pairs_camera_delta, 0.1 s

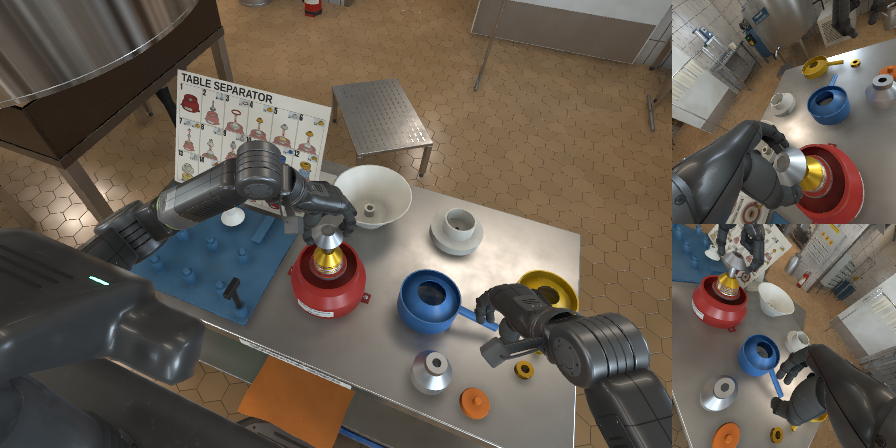R 256 174 646, -1 60 80, -13 -79 60, 26, tips 15 26 124, 24 67 125, 7 67 125, -10 41 66, -21 40 59. L -15 19 764, 0 62 78, -92 31 -24, 56, tips 15 -10 124, 24 -82 125, 6 -80 126, -9 -40 63, -21 -39 57. Base. Camera 810, 1 -61 -79

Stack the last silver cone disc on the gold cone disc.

R: grip=+1 thumb thumb_x=+0 thumb_y=+0 thumb_z=+0 index index_x=+1 index_y=+1 index_z=+0 middle middle_x=+0 middle_y=+0 middle_z=+0 ring ring_x=+0 ring_y=+0 ring_z=-1 little little_x=+0 little_y=+0 little_z=-1 | L: position x=+0 y=+4 z=+4 rotation rx=-1.5 ry=+0.7 rz=-0.6 grip=-15 thumb thumb_x=+0 thumb_y=-2 thumb_z=+0 index index_x=+0 index_y=+0 index_z=+0 middle middle_x=+0 middle_y=+2 middle_z=-1 ring ring_x=+0 ring_y=+0 ring_z=+1 little little_x=+0 little_y=+0 little_z=+0 | base forward=+0 left=+0 turn_left=+0.0
